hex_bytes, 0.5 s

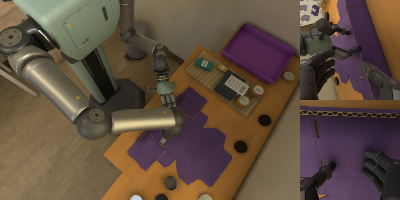R 99 937 171, 2 100 0, 61 -1 80, 58, tips 0 -39 144, 23 38 146, 0 37 146, -23 33 146. L 94 853 285, 18 62 -77, -13 79 60, 57, tips 0 35 145, 23 -39 147, 0 -39 147, -23 -39 147. Base. Camera 957, 0 93 36, 100 0 0

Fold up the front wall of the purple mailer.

7CB8067D08007F6876AA180080080080080080080080080080080080063E8E996380398C92E7838008527F8800800800800800800800800800800800800
